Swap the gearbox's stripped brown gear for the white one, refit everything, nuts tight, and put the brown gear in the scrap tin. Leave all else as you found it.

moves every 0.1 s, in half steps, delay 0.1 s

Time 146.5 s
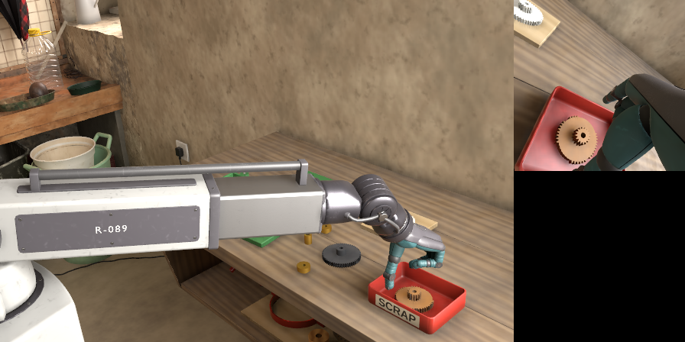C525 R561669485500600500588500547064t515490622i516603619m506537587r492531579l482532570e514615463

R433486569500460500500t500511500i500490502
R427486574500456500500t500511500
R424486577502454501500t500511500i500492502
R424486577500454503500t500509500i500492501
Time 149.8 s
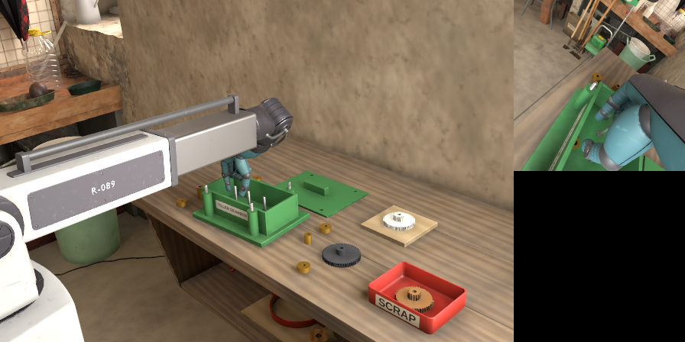C525 R472662573492599492427500568014t515525622i515570623m506536587r492532578l482532571e483610542

Rl498503506
Rr499503506l498502506
Rr499502505l498503506
Rl499504506
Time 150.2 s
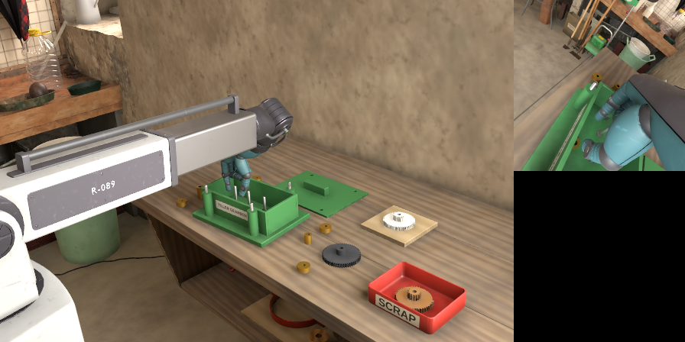C525 R472662573492599492427500568014t515525622i515570623m506536587r490535586l481533576e483610542

Rr500501504l499504506
Rr500501503l499504505
Rr500500503l499504505
Rr500500503l500503504
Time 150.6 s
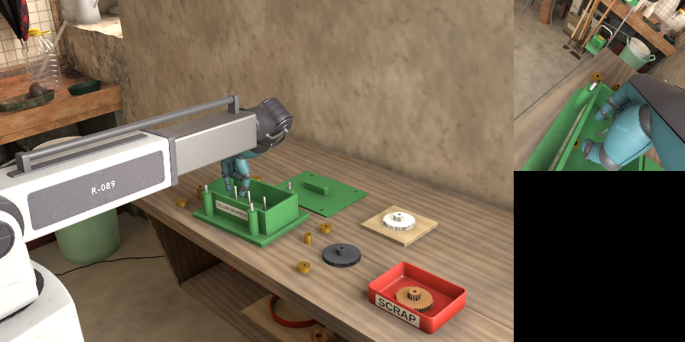C525 R472662573492599492427500568014t515525622i515570623m506536587r490536591l479537582e483610542

Rr500500503
Rr500501503l500501503
R501500498r500501503l500501503
Rr500501503
R503504500r500501503l500502503
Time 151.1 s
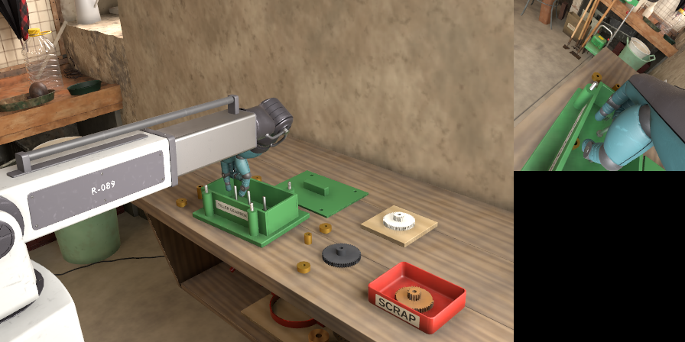C525 R472662573492599492427500568014t515525622i515570623m506536587r490537595l479540587e483610542

Rr500501503
R501504498r500501503l500502503
R501504498r500501503
R501504498r500501503l501501502
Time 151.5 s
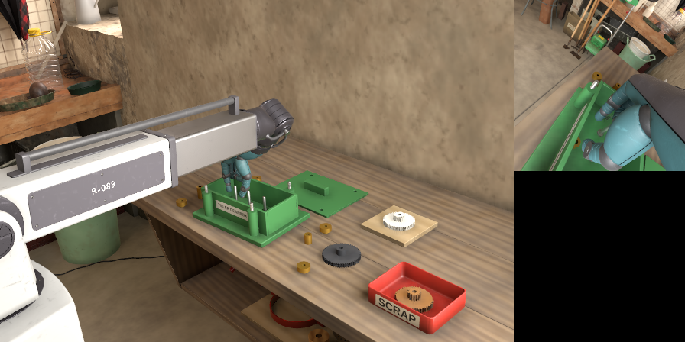C525 R472662573492599492427500568014t515525622i515570623m506536587r490538599l478541590e483611542

R501504498r500501503l500501502
R501504498r500501503l500501502
R502504501r500501503l500502502
R502504501r500502503l500502502
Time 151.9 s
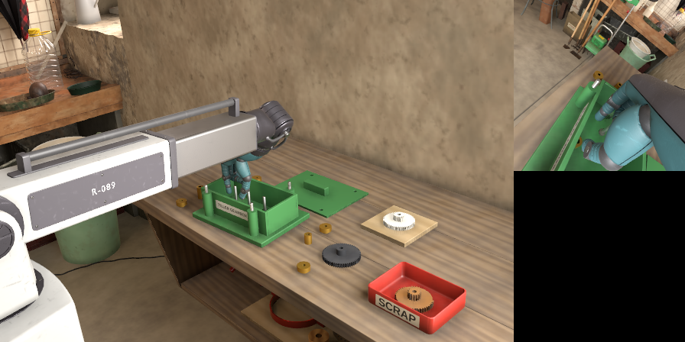C525 R472664573492599492427500568014t515525622i515570623m506536587r490540603l478543593e483611541

R501504498r499502503l500502502
R501504498r500502503
Rl500501502
Rr500502503l500501502
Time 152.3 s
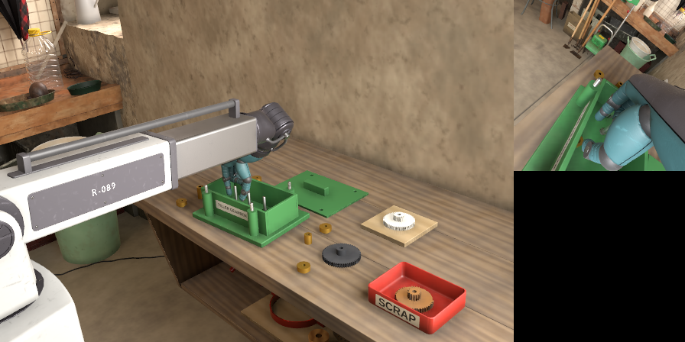C525 R472665573492599492427500568014t515525622i515570623m506536587r489542607l478545595e483612541

Rl500501502
Rr499502503l500502502
Rr499502502l501497500
Rr500502502l499503502
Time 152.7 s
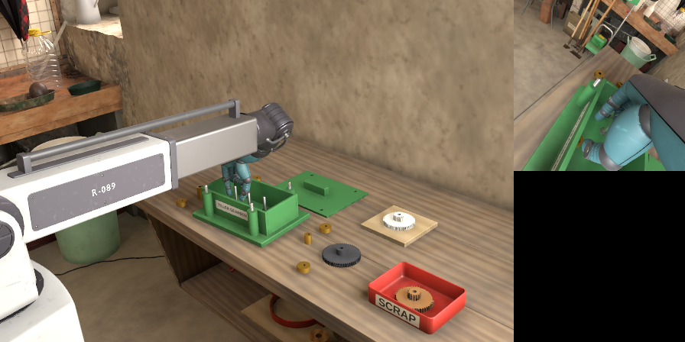C525 R472665573492599492427500568014t515525622i515570623m506536587r489545610l478546598e483612541

Rr500502502l499504503
Rr500502502l499506503
Rr500502502
Rr500502502l500503502
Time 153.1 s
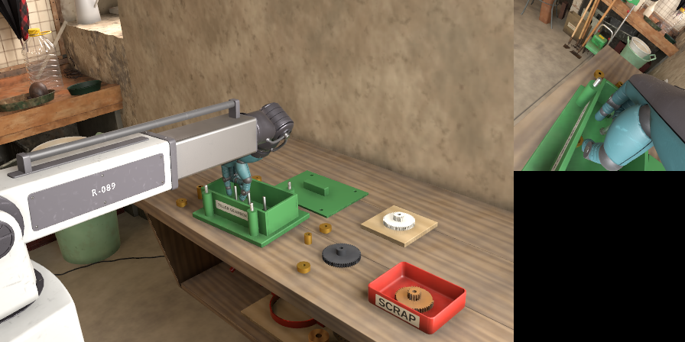C525 R472665573492599492427500568014t515525622i515570623m506536587r489547613l477550600e483612541

Rr500502502
Rl499502502
Rr499502502l499503502
Rr499502502
Rl500503501
Rr500502502l500503501
hold
Rr500501501l500502501
R501504498l500502501
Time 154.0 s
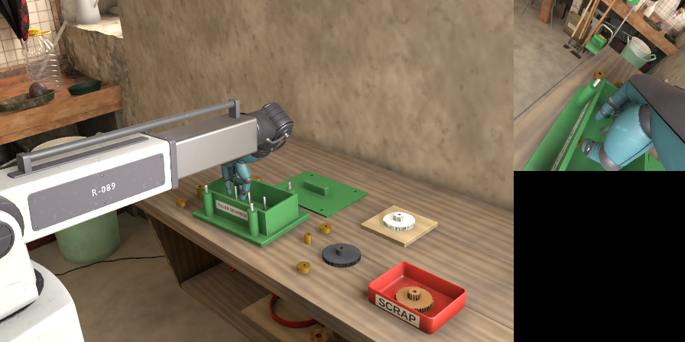C525 R472665573492599492427500568013t515525622i515570623m506536587r488553618l476556604e483612541

R501510498
R503512500l500502501
R502510501
R500510500l499502501
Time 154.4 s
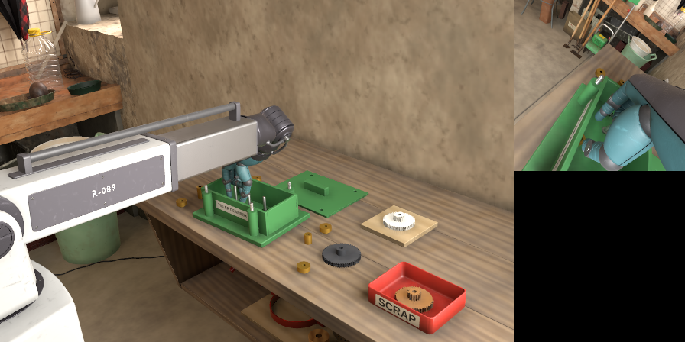C525 R472667572492599492427500568013t515525622i515570623m506536587r488554619l475558605e483614541

R500512500l499502501
R503512500l500503501
R503512500l500503501
R501512498l500503501
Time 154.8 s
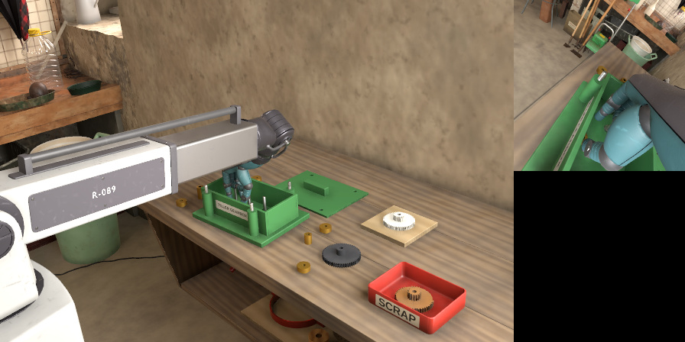C525 R472669573492599492427500568013t515525622i515570623m506536587r488554619l474560606e484616541

R500510500l500503501
R500510500l500503501
R502510501l499503501
R503510500l499504500
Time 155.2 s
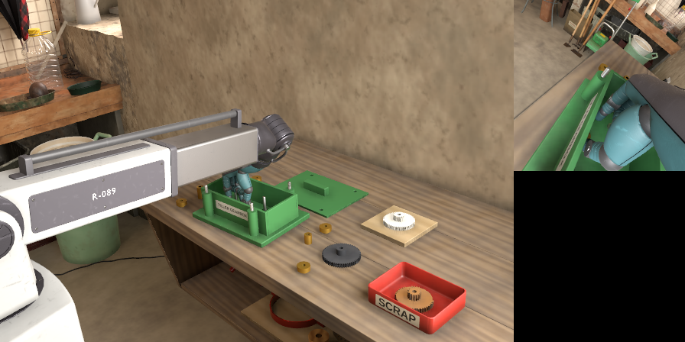C525 R472672572492599491427500568013t515525622i515570623m506536587r488553619l473564607e483618541

R501512498l499503500
R500512500
R502512501
R501512498
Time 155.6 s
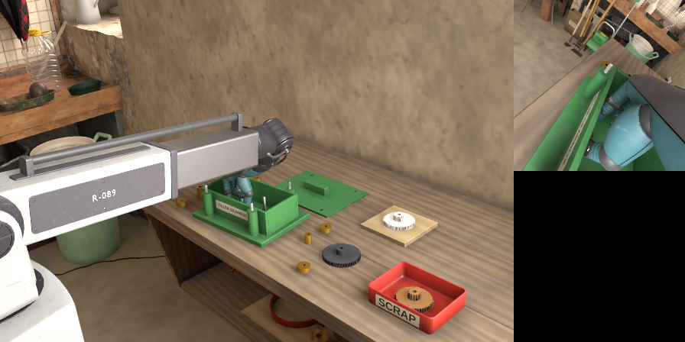C525 R472674572492599492427500568013t515525622i515570623m506536587r488553619l472567608e483620542

R501512498
R501510498
R501510498
R500510497
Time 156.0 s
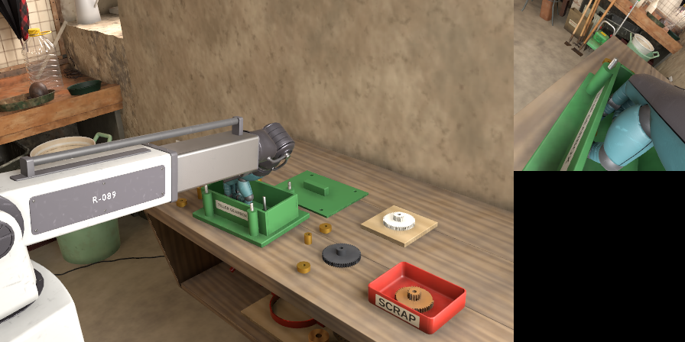C525 R472676572492599492427500568014t515525622i515570623m506536587r488553619l472567608e484622541

R500510500
R500508500
R501508498
R501506498
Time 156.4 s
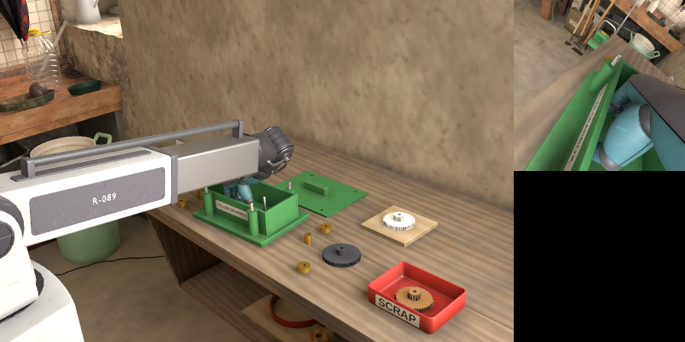C525 R472679572492599492427500568014t515525622i515570623m506536587r488553619l472567608e483624541

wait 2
Rt500499500i503496500
Rt501512500
Rt501510501i503496500
Ri503496500
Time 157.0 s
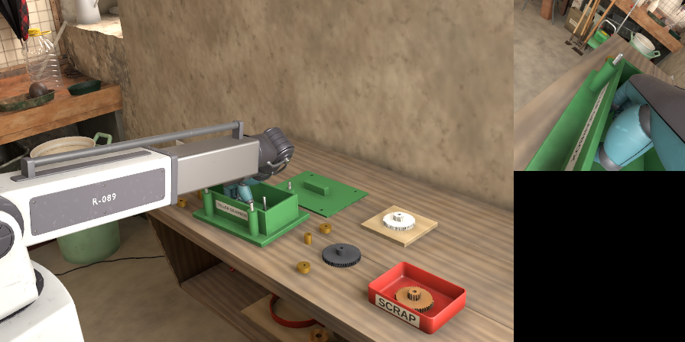C525 R472679572492599491427500568011t515525622i517567623m506536587r488553619l472567608e483625541

Rt500504500i502495500
Ri502494499
Ri502493499
Ri502493499
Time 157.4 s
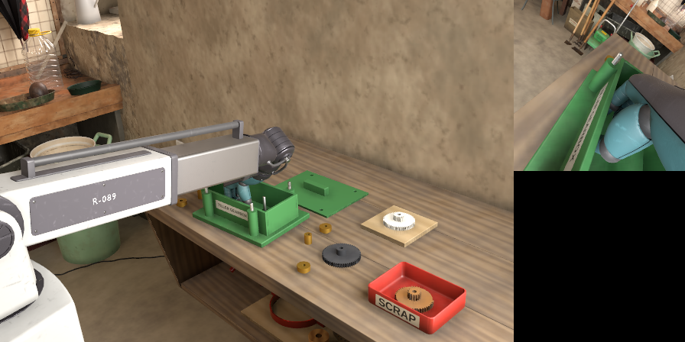C525 R472679572492599491427500569001t516534623i520564623m506536587r488553619l472567608e483625541

Ri501495499
hold
hold
R503500500
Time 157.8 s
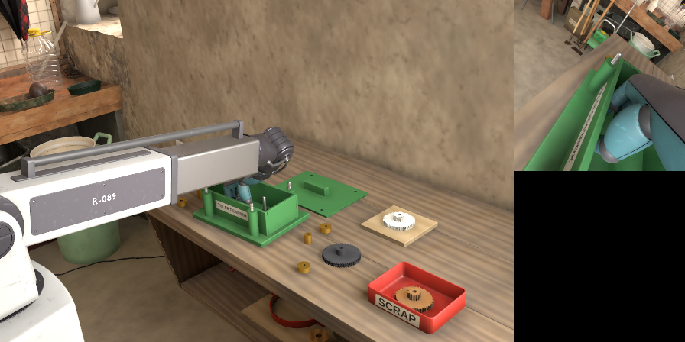C525 R472679572492599491427500569001t516533623i521562623m506536587r488553619l472567608e483625541

R503500503
R503498503
R502496501i500496499
R503496500t501503499
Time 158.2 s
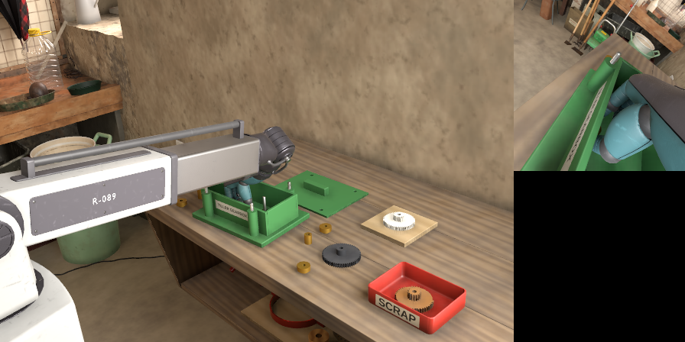C525 R472679573492599491427500569001t516533623i522560622m506536587r488553619l472567608e484625542

Ri500496499
Rt500502500i500496499
hold
Ri501498500
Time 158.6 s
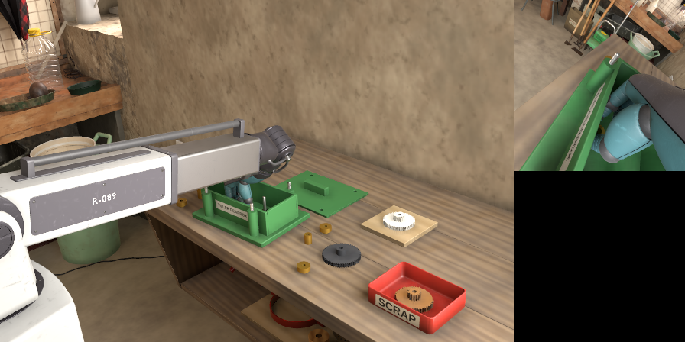C525 R473678573492599492427500568000t516535623i522556621m506536587r488553619l472567608e484624542

hold
hold
Rt500501499i499502501m499496499r500505501
Rt499490499i499504501m499499503r500506501
Rt499489499i499504501m499504507
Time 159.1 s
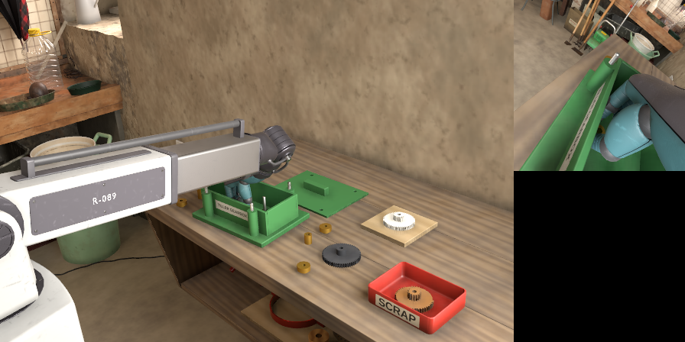C525 R473678573492599492427500568000t516535623i522555621m506535587r488554619l472567608e484624542

Rt499488500i499504501m500505507
Rt499494500i499504501m500505507
Ri499504501m500505507
Ri500504501m500506507
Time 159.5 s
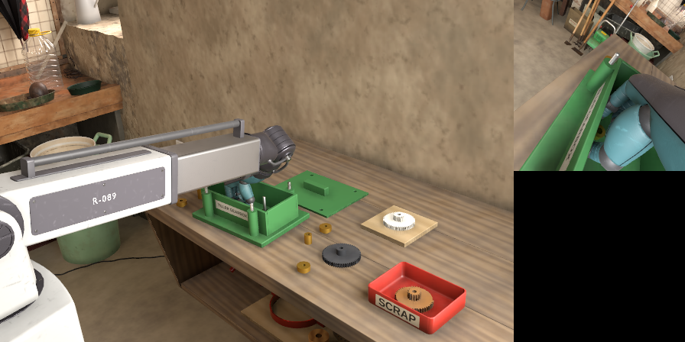C525 R473678573492599492427500568011t514524622i521560622m506539594r488559620l472567608e484624542

Ri500504501m500506506
Ri500504501m499506506
Ri500504501m499507506
Ri500504500m498507506
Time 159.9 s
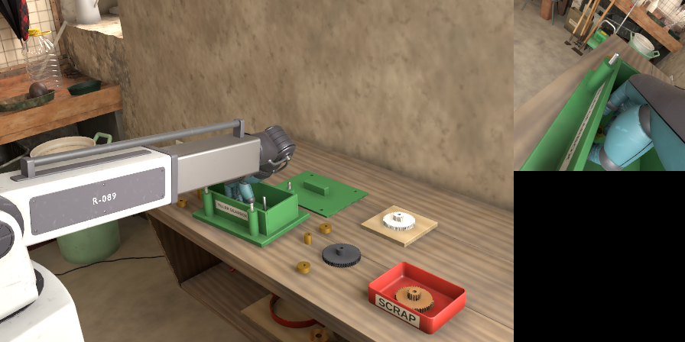C525 R473678573492599492427500568017t514523622i521565623m505546602r488559620l472567608e484624542

Ri500504500m499507505
Ri500504500m500508505
R500498500i500504500m500508505
R500494500i500504500m501507504
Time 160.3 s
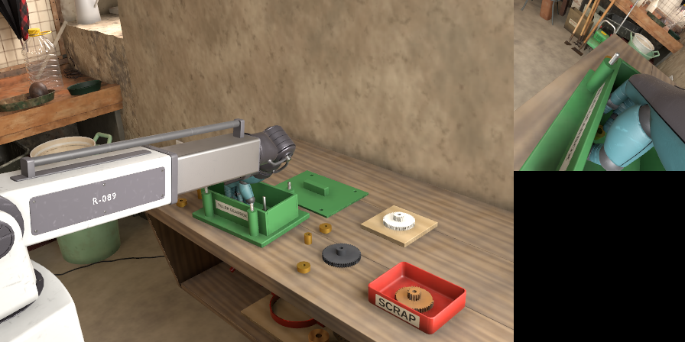C525 R473678573492599492427500568024t514523622i521570624m504554609r488559620l472567608e484624542

R503494500i500504500m500505503
R503494500m500504503
R502494501
R500494500501500498500i500499500m500502502
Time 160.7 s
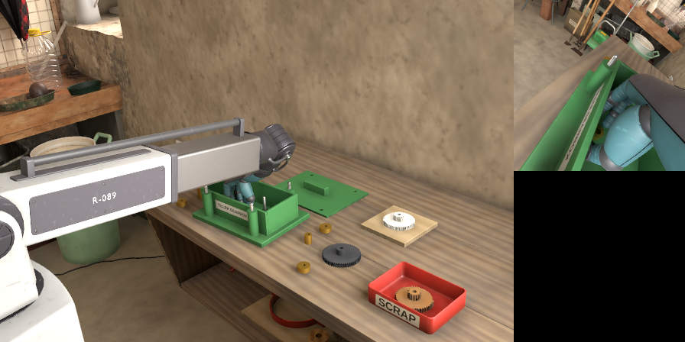C525 R473677573492599492427500568030t514523622i521574624m504562614r488559620l472567608e484623542

R500494500m500502502
R502494501503500497500m500502502
Rm500502502
R503498500501500498500i500501500m500502502
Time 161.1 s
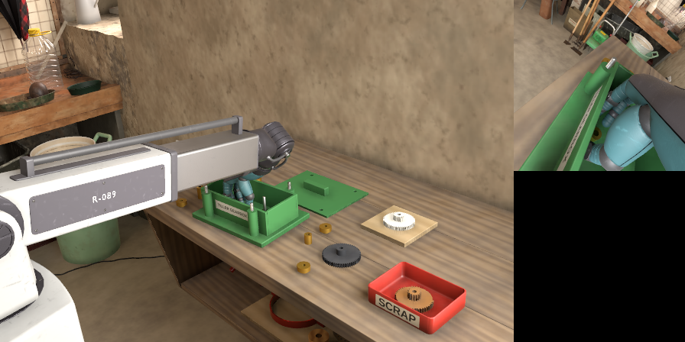C525 R473676573493600493427500568031t514523622i521573624m504564616r488559620l472567608e483622541

R503500500501500498500m500502502
R500500500503500497500m500502502
R500500500m500502502
R502500501503500500500m500502502
